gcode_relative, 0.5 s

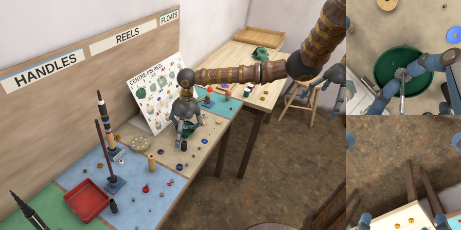R 587 9 185, 0 0 -100, 0 100 0, 195, tips 0 -110 179, 109 0 179, 0 109 179, -109 0 179. L 347 624 39, 4 -1 -100, -2 -100 1, 23, tips 0 21 163, 116 0 177, -1 -22 163, -121 0 175. Base. Camera -424 428 764, 73 25 -63, 32 -95 0

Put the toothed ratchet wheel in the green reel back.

T2 G91 G1 X0.0 Y0.0 Z0.0 A0.0 B0.0 C0.0 S28.1
T2 M100 (thumb) 0.0 9.4 4.2
T2 M100 (middle) 0.1 -13.4 6.2
